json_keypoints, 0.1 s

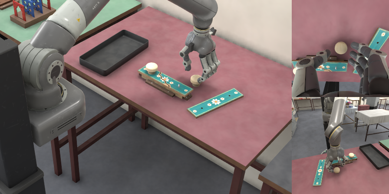R 736 -66 870, 1 0 -100, 3 -100 0, 59, tips 0 -42 176, 30 39 178, 0 40 178, -30 40 178. Base. Camera -556 -960 1988, 58 52 -63, 69 -73 3
{"arm": {"points": [735.5, -65.9, 990.1, 734.9, -26.4, 870.1, 737.4, -105.3, 870.1], "thumb": [0.0, -42.2, 175.8], "index": [30.3, 39.2, 177.9], "middle": [0.0, 40.0, 178.0], "ring": [-30.3, 39.5, 178.3]}, "base": [0.0, 0.0, 0.000]}

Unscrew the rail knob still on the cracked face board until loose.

{"arm": {"points": [724.9, -46.3, 1024.0, 734.1, -8.4, 903.8, 714.1, -84.6, 904.1], "thumb": [0.0, -42.6, 175.4], "index": [30.3, 39.3, 177.8], "middle": [0.0, 40.2, 177.7], "ring": [-30.3, 39.4, 178.4]}}
